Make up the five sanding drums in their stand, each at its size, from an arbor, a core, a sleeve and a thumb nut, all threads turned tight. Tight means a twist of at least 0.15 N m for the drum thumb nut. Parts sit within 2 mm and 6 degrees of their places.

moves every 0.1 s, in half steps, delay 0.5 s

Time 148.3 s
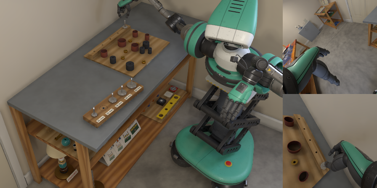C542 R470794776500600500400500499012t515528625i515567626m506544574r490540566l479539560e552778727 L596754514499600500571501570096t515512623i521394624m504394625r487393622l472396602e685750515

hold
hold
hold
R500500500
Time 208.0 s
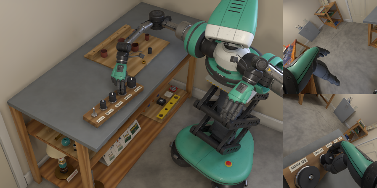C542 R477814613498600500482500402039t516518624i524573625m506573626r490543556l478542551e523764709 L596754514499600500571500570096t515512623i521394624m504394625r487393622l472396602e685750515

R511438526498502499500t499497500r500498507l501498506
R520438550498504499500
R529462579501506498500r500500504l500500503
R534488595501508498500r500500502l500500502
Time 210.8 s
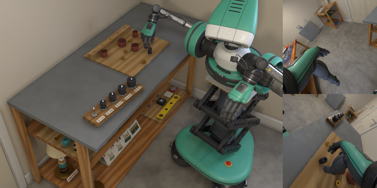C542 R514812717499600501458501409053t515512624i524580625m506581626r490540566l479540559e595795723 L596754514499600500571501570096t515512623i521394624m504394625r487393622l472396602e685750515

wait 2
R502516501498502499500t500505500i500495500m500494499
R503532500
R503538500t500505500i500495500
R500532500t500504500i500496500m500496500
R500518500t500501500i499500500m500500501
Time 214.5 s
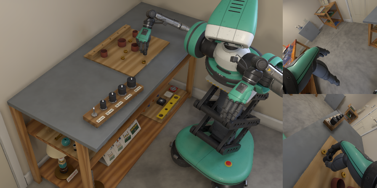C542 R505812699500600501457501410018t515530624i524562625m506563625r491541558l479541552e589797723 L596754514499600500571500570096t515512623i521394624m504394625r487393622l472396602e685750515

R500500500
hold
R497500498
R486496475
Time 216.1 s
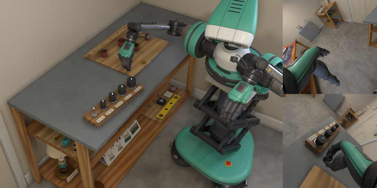C542 R482806650501600501457502410017t515530624i524562625m506563624r490543556l478542551e553786725 L596754514499600500571501570096t515512623i521394624m504394625r487393622l472396602e685750515

R449484397
R449484397
R449484397
R449484397
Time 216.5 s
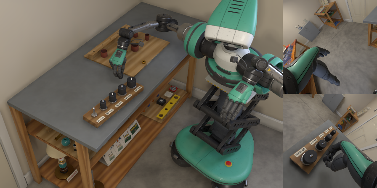C542 R472803629501600502457502410017t515530624i524562625m506563624r490543556l478542551e533773718 L596754514500600500571500570096t515512623i521394624m504394625r487393622l472396602e685750515

R449484397
R449484397
R449484397m501496499
R451486401
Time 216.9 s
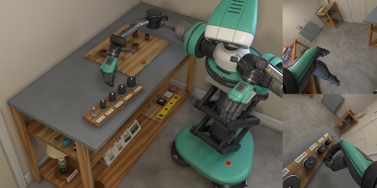C542 R462800608501600502457502410017t515530624i524562625m506563624r490543556l478542551e518759703 L596754514499600500571501570096t515512623i521394624m504394625r487393622l472396602e685750515

R457490411
R469506435
R480520460
R489518484
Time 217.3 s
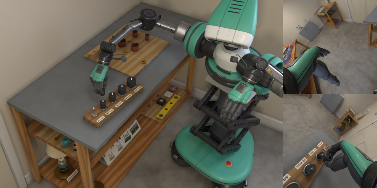C542 R452798587501600502457502410017t515530624i524562625m506563624r490543556l478542551e509747681 L596754514500600500571501570096t515512623i521394624m504394625r487393622l472396602e685750515

R495506496499500502500
hold
hold
hold
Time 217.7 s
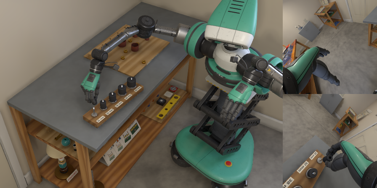C542 R445798570501600502457502410017t515530624i524562625m507563625r490543556l478542551e506745659 L596754514499600500571500570096t515512623i521394624m504394625r487393622l472396602e685750515

hold
hold
R502504501499500502500
R500508503
R500514503499500502500
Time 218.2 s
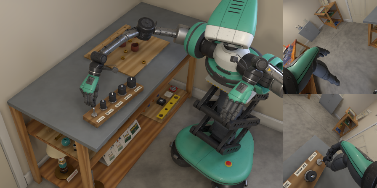C542 R444799569500600501457501410017t515530624i524562625m507563625r490543556l478542551e505747657 L596754514499600500571500570096t515512623i521394624m504394625r487393622l472396602e685750515

R499518502
R500528500
R500538500
R500546500
R499548502
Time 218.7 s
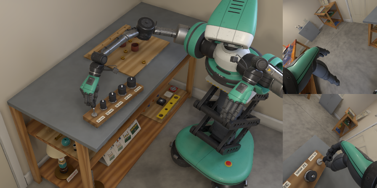C542 R444801569499600500457500410017t515530624i524562625m507563625r490543556l478542551e505747657 L596754514499600500571500570096t515512623i521394624m504394625r487393622l472396602e685750515

R500538503
R502524501t503514496i498490497m499494498
R500510500
hold
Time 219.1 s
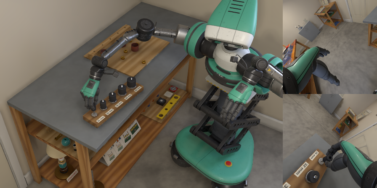C542 R444807569499600500457500410017t515530624i524562625m507563625r490543556l478542551e505749658 L596754514499600500571500570096t515512623i521394624m504394625r487393622l472396602e685750515

hold
hold
hold
hold
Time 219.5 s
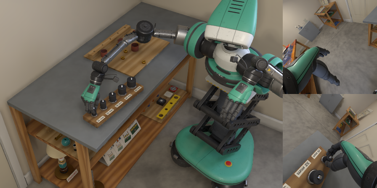C542 R444814570499600500457500410017t515530624i524562625m506563625r490543556l478542551e504752657 L596754514499600500571500570096t515512623i521394624m504394625r487393622l472396602e685750515

hold
Rt501507498i499495499m500498499
R500498500t500501500i500499500m500499500
Rt500499500i500501500m500501500
Rt500499500i500502500m500502500
R502498501t500498500i500502500m500503500
R502492501t500498500i500503500m500503500
R500474503t500492500i500509500m500508500r500498504l501498502
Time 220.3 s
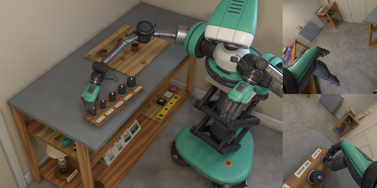C542 R443814569499600500457500410018t516529625i524562626m506563625r490543556l478542551e504752657 L596754514499600500571500570096t515512623i521394624m504394625r487393622l472396602e685750515

R501452506t500488500i500514500m500513500r500499503l500499503
R504436528t500484500i500517500m500517500r500498507l501498506
R511436556t500485500i500515500m500515500l500500504
R514460585r500500504l500499502
R516486602r500500502l500500502
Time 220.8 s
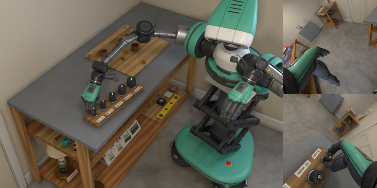C542 R444813570499600500457500410024t515526625i524566626m506566625r490543556l478542551e504752657 L596754514499600500571500570096t515512623i521394624m504394625r487393622l472396602e685750515

R516504612r500500502
R516506612
R518506610r500500502l500500501
R518506610r500499501
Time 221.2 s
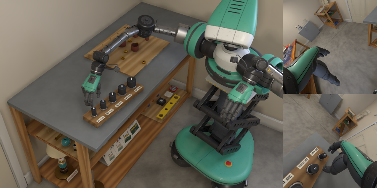C542 R445801577499600500457499410060t515509625i524585626m506585625r490541563l478540557e505747664 L596754514499600500571500570096t515512623i521394624m504394625r487393622l472396602e685750515

R516506612
R516508612502500497500l501500501
R516508612
R516508612
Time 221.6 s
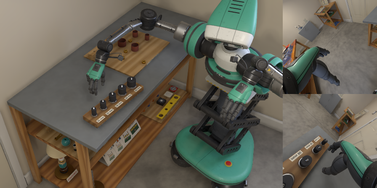C542 R448801600498600500457499410066t515506625i524587626m506587625r490541565l478540558e509749685 L596754514499600500571500570096t515512623i521394624m504394625r487393622l472396602e685750515

R518508613l500499500
R518506613e553548547
R515506614e550542537
R515506614
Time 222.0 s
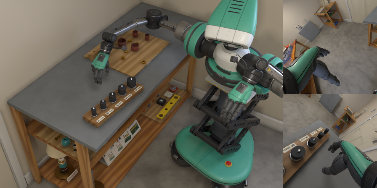C542 R451802622499600500457500410066t515506625i524587626m506587625r490540566l479540559e518759703 L596754514499600500571500570096t515512623i521394624m504394625r487393622l472396602e685750515

R516506612
R517508615
R517506615
R515506614
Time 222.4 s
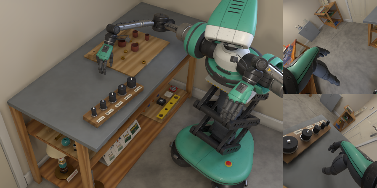C542 R454803645499600500457500410066t515506625i524587626m506587625r490540566l479539559e529771714 L596754514499600500571500570096t515512623i521394624m504394625r487393622l472396602e685750515

R516506612
R517506615e529510512
R517504615e522500511
R515504614
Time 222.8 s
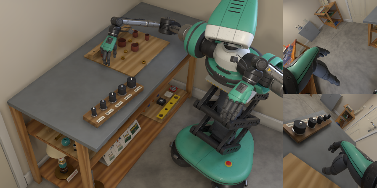C542 R458805668499600500457500410066t515506625i524587626m506587625r490540566l479539559e539780720 L596754514499600500571500570096t515512623i521394624m504394625r487393622l472396602e685750515

R516506612
R516508612
R516506612
R516504609503498500500
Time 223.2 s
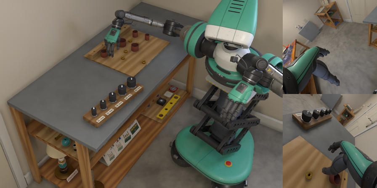C542 R461806691499600500457500410066t515506625i524587626m506587625r490540566l479539559e546785722 L596754514499600500571500570096t515512623i521394624m504394625r487393622l472396602e685750515

R516504606
R516506599
R512518571
R505528541
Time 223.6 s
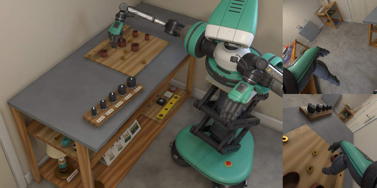C542 R464807714499600500457500410066t515506625i524587626m506587625r490540566l479539559e549785724 L596754514499600500571500570096t515512623i521394624m504394625r487393622l472396602e685750515

R500522517503500500500
R499508504
hold
hold
